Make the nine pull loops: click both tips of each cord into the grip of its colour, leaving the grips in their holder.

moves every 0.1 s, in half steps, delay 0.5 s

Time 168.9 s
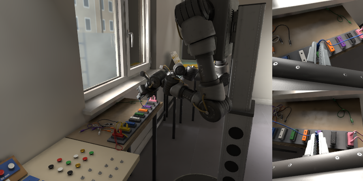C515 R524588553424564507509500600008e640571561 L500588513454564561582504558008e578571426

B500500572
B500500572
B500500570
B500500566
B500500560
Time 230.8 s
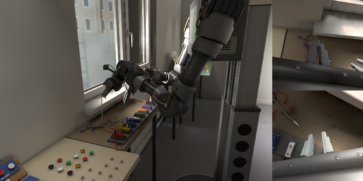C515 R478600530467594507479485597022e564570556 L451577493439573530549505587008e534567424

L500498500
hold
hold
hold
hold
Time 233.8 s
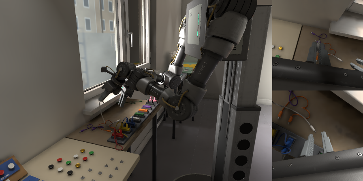C515 R473600514466594503467485593022e555570551 L451577475436573523538505592008e542566417

hold
B500500510
B500500527
B500500543
R499500494 L500500496 B500500547
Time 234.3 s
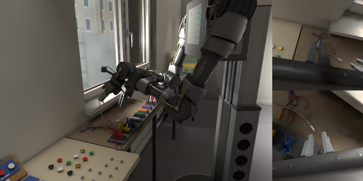C515 R473600514466594503467485593022e555570551 L451577475436573523538505592008e542566416

B500500542
B500500526
hold
R501500506
L499500503
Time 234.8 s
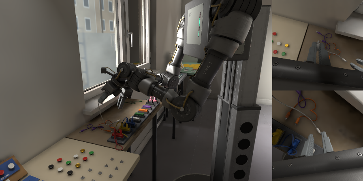C515 R470600502466594500459486590022e547570546 L452577461434573517529505595008e549567411

L500500500
hold
hold
hold
hold
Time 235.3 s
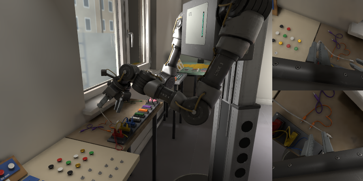C515 R469600494466594498453485587022e544570543 L454577452433573512523505597008e552566408

hold
hold
hold
hold
hold
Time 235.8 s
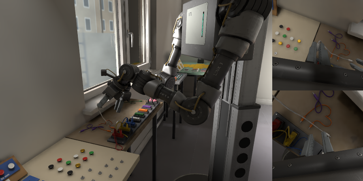C515 R469600494466594498453485587022e544570543 L454577452433573512523505597008e552566408

R499508507502496495500e494498496
R499520516503492488500
R499534527506486480500
R499544536510482473500
R499548540510478469500
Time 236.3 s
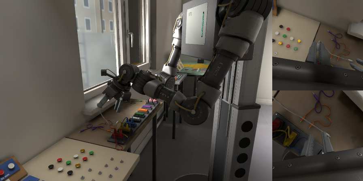C515 R469600494466594498453485587022e544570543 L454577452433573512523505597008e552566408

R497548541510478469500
R498546538509480472500
R499544536510482473500
R500540524508488479500
R500534513508494485500
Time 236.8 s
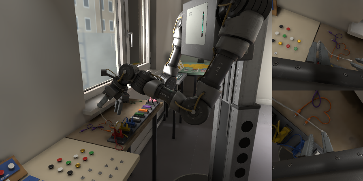C515 R468608500482598500441490580022e544570536 L454577452433573512523505597008e552566408

R500528504507498492500
R499520503506500495500
hold
R500502500
hold
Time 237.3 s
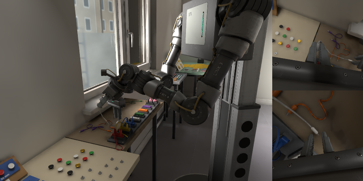C515 R468620509506600506428500570022e537567532 L454577452433573512523505597008e552566408

R500500500500500500478
hold
hold
hold
hold
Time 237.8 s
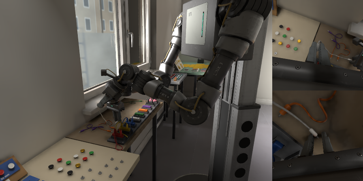C515 R468624509510599510428500569022e535566532 L454577452433573512523505597008e552566408

hold
hold
R499500498
hold
Re493496499
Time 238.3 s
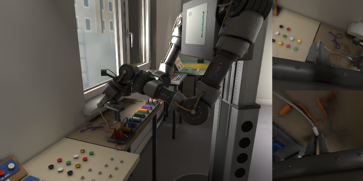C515 R468624509510599510428500569008e535566532 L454577452433573512523505597008e552566408

R500498500498500501500
R500486500495500504500
R503472501493502510500
R504454503492504517500
R505442502491508524500
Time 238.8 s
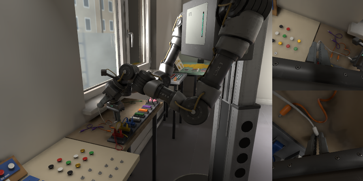C515 R468624509510599510428500570008e534565531 L454577452433573512523505597008e552566408

R505436502491512528500
R508436503489514529500
R510438502487514528500e532510545
R511438499485514529500e531510543 L504500500
R514442496482512528500 L519504498501500502500
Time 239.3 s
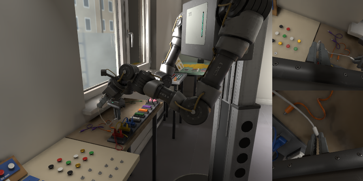C515 R468616509500600505430497571008e540568536 L454577452433573512523505597008e552566408

R521448488480510529500 L540510492502502504500
R535460475481508531500 L567516487504504505500
R548474460482506533500 L587520484504506505500
R554482455479504532500 L597522481504506505500
R555486452478500528500 L597522481505506506500
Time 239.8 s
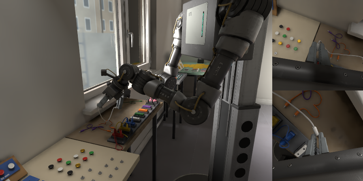C515 R471600509474596495441488580008e549571547 L454577452433573513523505597008e553567407

R552486451475496523500e624512464 L592522484505506506500e561490409
R550488455474494521500e675514407 L587524484504506505500e557486418
R549490459475496518500e642498449 L586522482504506505500e569490446
R543488464477492517500e577488515 L585520484504506505500e582492464
R533494476481492511500e541490527 L563514493502504504500e566492476
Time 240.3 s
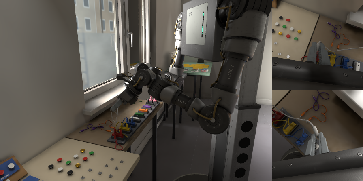C515 R481591501448583480449488585008e563572561 L475581448430569518527502596008e573571393

R516498488488496503500 L534510497502502504500e540496486
R504500494496498500500 L512506497e517498494
R500500496 L505502496500500500500e506500499
hold
hold
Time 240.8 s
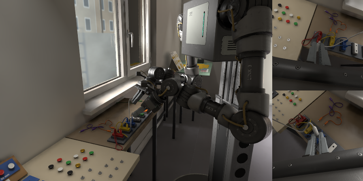C515 R494588490436566461446498584008e593572552 L498587444428565525532500595008e591568378

hold
L498500501
hold
R500502500 L497502499
L498500501
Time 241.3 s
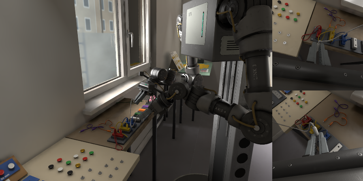C515 R495587489436564458445500583008e592572554 L501588443428564525533500595008e594568377

hold
hold
hold
hold
hold
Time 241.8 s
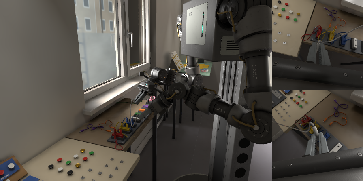C515 R495588489436565458445500583008e592572555 L501588443428564525533500595008e593568377

hold
R497506504498504505500 L499506516501502506500
R494512511496508511500 L496514535504504514500
R492520521494516520500 L497520559507504523500
R490528527490520527500 L499526578510504531500
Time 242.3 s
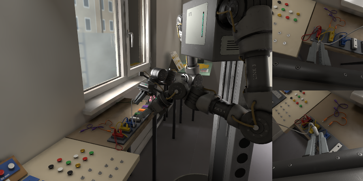C515 R495588489436565458445500583008e592572555 L501588443428564525533500595008e593568377

R490532531491524528500 L499528582513504533500
R488532532489524529500 L499528578514504531500
R488532532489526529500 L499520555510504522500
R490532531489526529500 L502512532506502513500
R492532530489526529500 L501504513
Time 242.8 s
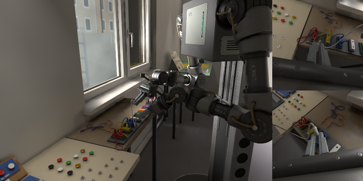C515 R494591492427556461452498587008e602570551 L500591453421554529535501594008e598571387

R492532530489524527500
R493530528490520522500
R495526522493516519500
R498522510496510511500
R500520504
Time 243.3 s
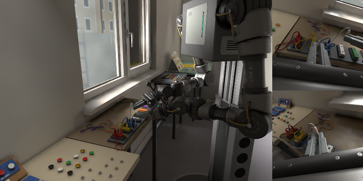C515 R491600500408531475473497596008e610568545 L499596467413534535537500593008e601573395

R499518503
R500516500
R500512500
R500508500
hold
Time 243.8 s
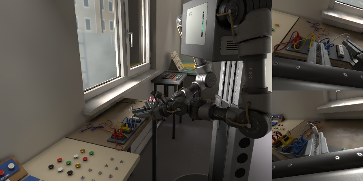C515 R490607506402514488488500599008e608569540 L500596468413534535537500593008e601573395

hold
hold
Re493502512
R499500498e479506536
Re466510551
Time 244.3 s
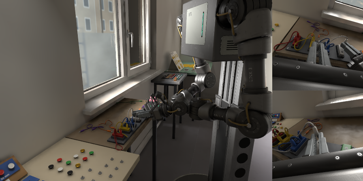C515 R490611506402514488488500599008e607569540 L500596468413534535537500593008e601573395

Re461510554
Re457508551
Re453506546
Re451506543
Re447504538
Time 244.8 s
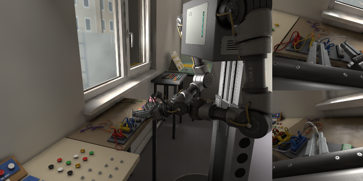C515 R490611506402514488488500599008e603570546 L500596467413534535537500593008e601573395

Re445504534
Re443502529
Re441500525
Re439498520
Re439498515
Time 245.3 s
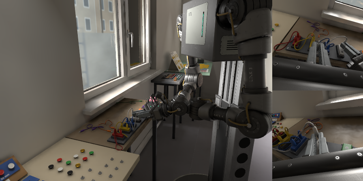C515 R490611506402514488488500599008e591572558 L500596467413534535537500593008e601573395

R500498500e442498512 L498498501
R500488500501500497500e454496515 L494490501499502498500
R500476500501500493500e473492522 L488482499498504496500
R499458498500500487500 L481468498497504495500
R498446501502500481500 L474456497497506493500
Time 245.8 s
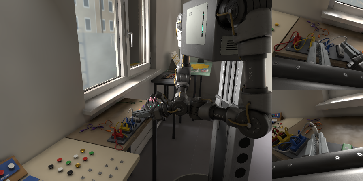C515 R490611506402514488488500599008e575572565 L500596467413534535537500593008e601573395

R489452505507498477500 L471450498496506491500
R481466511512496474500 L470450496496506491500
R470482516513494472500 L471450498497506493500e444496484
R465494519514492469500 L470452496497506493500e439494482
R461500520516490468500 L467460500496506491500
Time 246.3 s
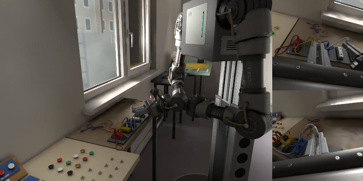C515 R490603506404523488488500599008e568570571 L496590467415538537540500592008e596573393

R463500520513490467500 L463474506496504491500
R463500520511488466500 L460488514494500492500
R465500521511488466500 L457500518493496490500
R472498520508492474500 L466506516494496492500
R483498515504496480500 L476504511496498495500
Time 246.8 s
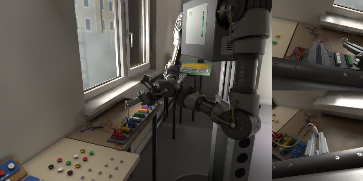C515 R482598510414550487480492598008e558566578 L488577467421546540545500589008e581572390

R488498508502496486500e487476528 L486502507496498497500
R488498503503496488500e499492512 L486504504
R487500506502496486500e512510492 L483504506498498496500
R488500508504496485500 L480504509498498496500
R488504512506496484500 L480504509496498495500
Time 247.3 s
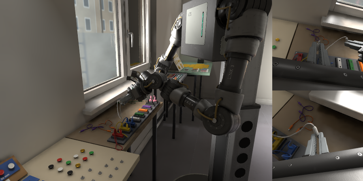C515 R473598515430571486471490595008e544555590 L478577470424554536544502590008e570571396

R488504512506498484500 L482504508
R488504512508498483500e492542407 L482502508496498497500
R488504508508496483500e460520415 L481504507496498495500
R487510501507494481500e403468477 L476506509496498495500
R489518501509492476500e362416536 L471506514495498494500
